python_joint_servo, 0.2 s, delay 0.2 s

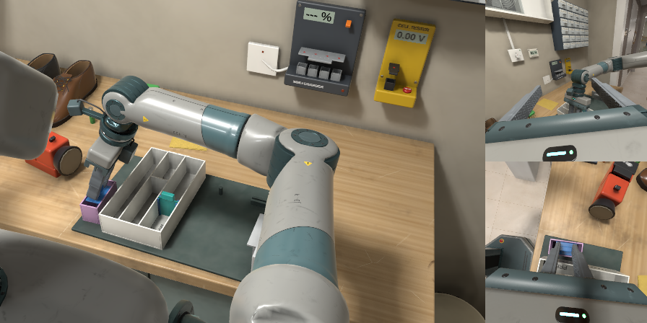R joints 79 2 -86 84 -99 71 -7, 576 206 75, 1 37 -93, 100 -2 0, 29. L joints 13 40 32 135 -82 71 -11, 497 302 363, 64 -76 -7, -76 -64 3, 128. Torso joints 774. Base. Camera -114 -241 806, 75 15 -64, 23 -97 5
right.servo_j([1.371, 0.029, -1.493, 1.469, -1.734, 1.242, -0.131])
right.gripper.move(0.029)
left.servo_j([0.231, 0.697, 0.557, 2.350, -1.425, 1.240, -0.197])
left.gripper.move(0.128)
torso.move(0.774)
base.move(0.000, 0.000, 0.000)

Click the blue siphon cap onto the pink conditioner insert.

right.servo_j([1.413, 0.030, -1.468, 1.487, -1.700, 1.277, -0.113])
right.gripper.move(0.000)
left.servo_j([0.232, 0.699, 0.559, 2.354, -1.425, 1.240, -0.192])
